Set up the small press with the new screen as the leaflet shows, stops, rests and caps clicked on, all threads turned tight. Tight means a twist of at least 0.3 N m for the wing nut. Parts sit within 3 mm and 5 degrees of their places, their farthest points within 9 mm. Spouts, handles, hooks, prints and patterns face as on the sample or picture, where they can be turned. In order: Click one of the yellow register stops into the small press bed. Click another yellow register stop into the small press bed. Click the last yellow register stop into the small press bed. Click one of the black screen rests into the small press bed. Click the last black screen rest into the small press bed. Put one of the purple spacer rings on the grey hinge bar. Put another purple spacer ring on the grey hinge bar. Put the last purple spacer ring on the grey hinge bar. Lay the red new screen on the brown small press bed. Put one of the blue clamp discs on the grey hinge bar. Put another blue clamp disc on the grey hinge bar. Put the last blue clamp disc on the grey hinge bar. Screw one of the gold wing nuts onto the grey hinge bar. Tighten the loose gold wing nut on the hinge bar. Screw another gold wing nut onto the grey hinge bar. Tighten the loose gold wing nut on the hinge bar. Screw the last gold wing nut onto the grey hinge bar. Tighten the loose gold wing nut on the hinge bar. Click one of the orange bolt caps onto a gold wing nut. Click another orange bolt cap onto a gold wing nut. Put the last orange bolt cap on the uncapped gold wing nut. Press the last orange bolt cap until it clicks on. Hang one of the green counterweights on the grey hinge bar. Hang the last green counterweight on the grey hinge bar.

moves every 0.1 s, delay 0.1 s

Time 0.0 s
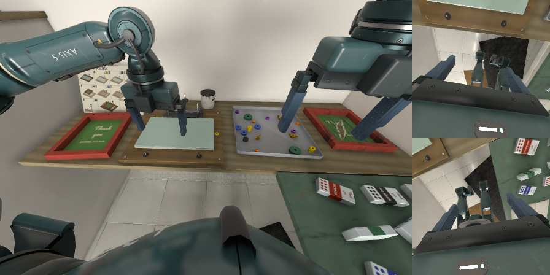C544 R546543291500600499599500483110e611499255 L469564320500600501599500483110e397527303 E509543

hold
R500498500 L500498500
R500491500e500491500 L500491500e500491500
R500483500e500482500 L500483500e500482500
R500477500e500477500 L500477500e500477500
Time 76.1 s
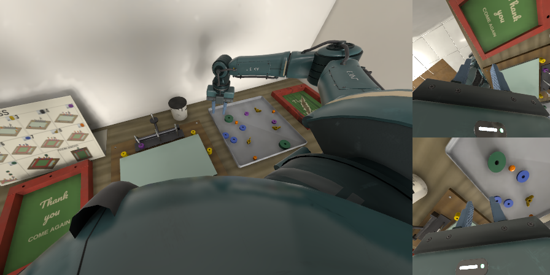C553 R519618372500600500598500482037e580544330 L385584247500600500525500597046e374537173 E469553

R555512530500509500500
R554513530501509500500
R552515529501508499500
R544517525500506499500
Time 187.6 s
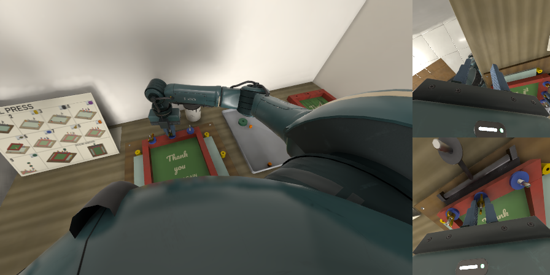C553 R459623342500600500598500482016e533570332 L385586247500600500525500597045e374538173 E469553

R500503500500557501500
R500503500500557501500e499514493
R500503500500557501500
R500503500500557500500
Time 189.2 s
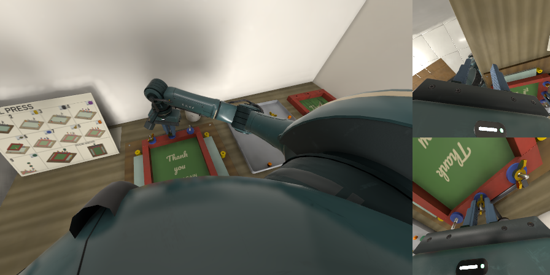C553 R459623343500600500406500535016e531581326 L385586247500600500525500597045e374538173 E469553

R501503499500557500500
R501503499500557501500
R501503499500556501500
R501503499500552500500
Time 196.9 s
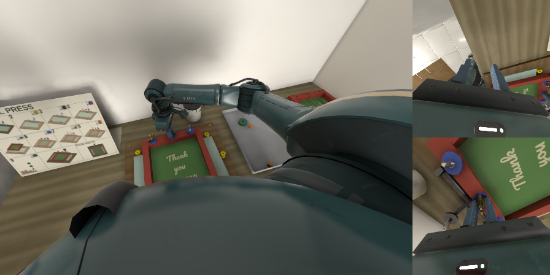C553 R458623342500600500474500404016e533568333 L385586247500600500525500597045e374538173 E469553

R501501500500556500500
R501501500500556500500
R501501500500556500500e499513494
R501501500500556500500
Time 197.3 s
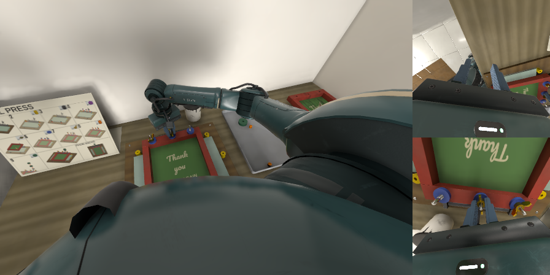C553 R459623342500600500411500454016e533572331 L385586247500600500525500597045e374538173 E469553

R501501500501557500500
R501501500501556500500
R501501500500556501500
R501501499500556501500
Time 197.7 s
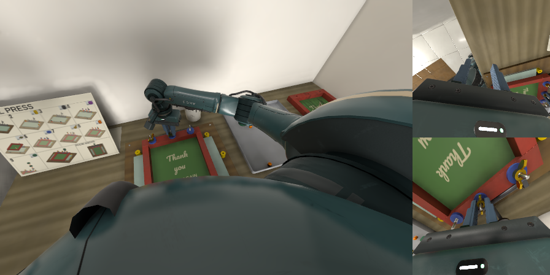C553 R459623343500600500406500535016e532576328 L385586247500600500525500597045e374538173 E469553

R501501499500556500500
R501501499500556500500
R501501499501555500500
R501501499501552500500
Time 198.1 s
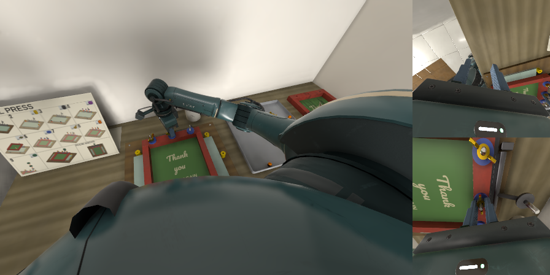C553 R459623342500600500462500593016e531581325 L385586247500600500525500597045e374538173 E469553

R501501499501545500500
R501501499500527500500
hold
R501501500500501500500
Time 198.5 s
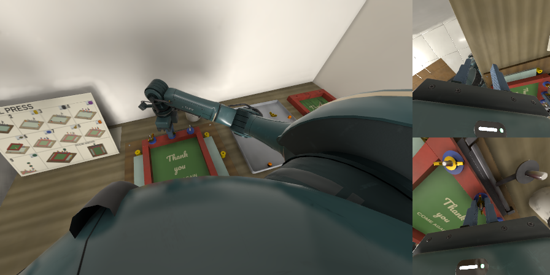C553 R459623342500600500504500600016e530584323 L385586247500600500525500597045e374538173 E469553

hold
R501501500500500500534
hold
R500500500
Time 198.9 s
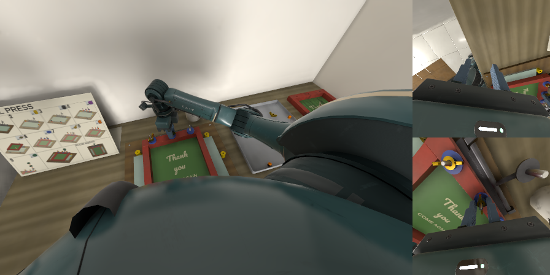C553 R459623342500600500505500600032e530584323 L385586247500600500525500597045e374538173 E469553

hold
hold
hold
R500500500500497500500
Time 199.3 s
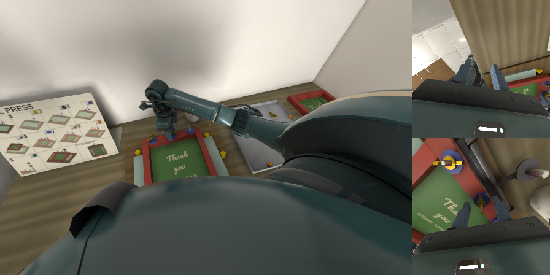C553 R459623342500600500505500600050e530584323 L385586247500600500525500597045e374538173 E469553

R500500500500483500500
R500500501500468500500
R499500501500455500500
R499499501500448500500e502491507
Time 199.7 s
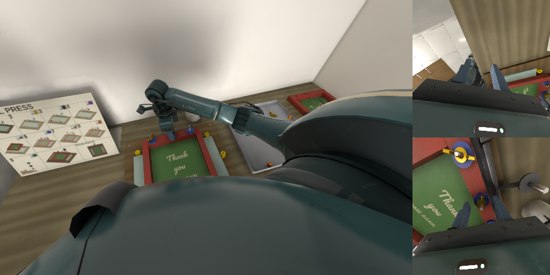C553 R459623342500600500472500596050e531582324 L385586247500600500525500597045e374538173 E469553

R500500500500445500500
R499500500499444500500
R499500500499443499500
R499499501500444499500
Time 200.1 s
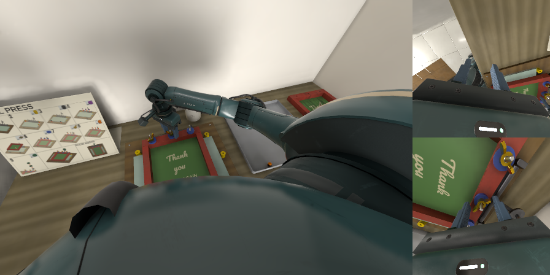C553 R459623342500600500407500535050e532576328 L385586247500600500525500597045e374538173 E469553

R500500500500444500500
R499500500500444500500
R499500500500444500500
R499500500499444500500
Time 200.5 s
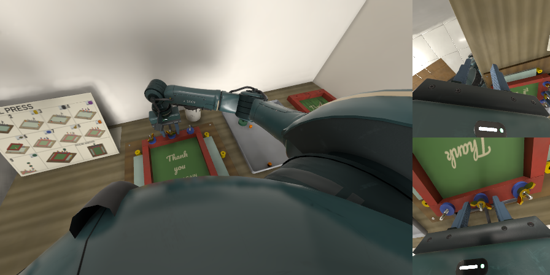C553 R458623342500600500411500455050e533571331 L385586247500600500525500597045e374538173 E469553

R500500499499444499500
R500500499500444499500
R500500499500443500500
R500499500500443500500
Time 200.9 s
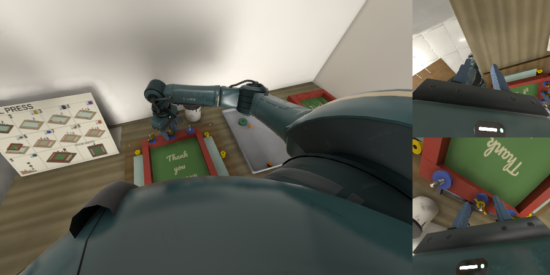C553 R459623342500600500464500407050e533568333 L385586247500600500525500597045e374538173 E469553

R500499499499444500500
R500500499499444500500
R501501500500444499500
R500500500500444500500
